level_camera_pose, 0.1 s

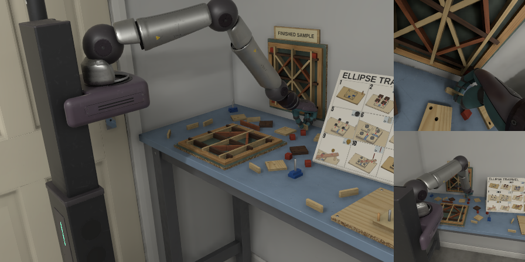R 348 604 1606, 10 96 26, 90 -20 40, 3, tips 15 38 124, 23 56 125, 6 56 125, -9 40 61, -21 40 55. Base. Camera 1508, -3 35 94, 100 8 0
R587651651510596526590480540003t500500500i500500500m500500500r500500500l500500500 B500500500

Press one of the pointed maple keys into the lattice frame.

R584643649510596526590480538000t502515495i499492497m500493497r500500498l500500499
